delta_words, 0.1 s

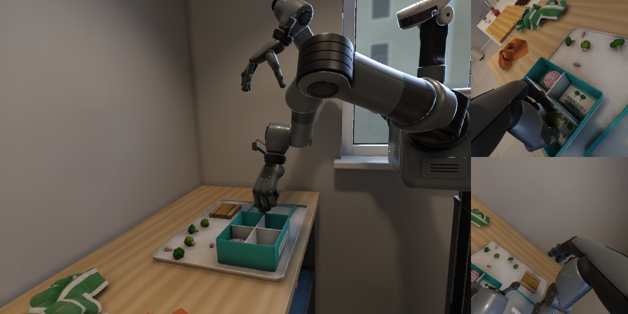R 90 -50 902, 0 100 0, -94 0 35, 96, tips 17 -13 122, 29 106 123, 6 107 125, -18 107 121. L 83 314 818, 18 95 26, 57 -32 76, 9, tips 16 -29 123, 25 -65 124, 6 -45 64, -14 -43 57. Base. Camera 427, -1 19 98, 100 6 0

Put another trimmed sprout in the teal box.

R left 1 away 1 L right 12 down 1 near 9 tipaway 1 ccw 1 tipright 1 close 9t502491498i499507498m500500500r500500500 B500500500
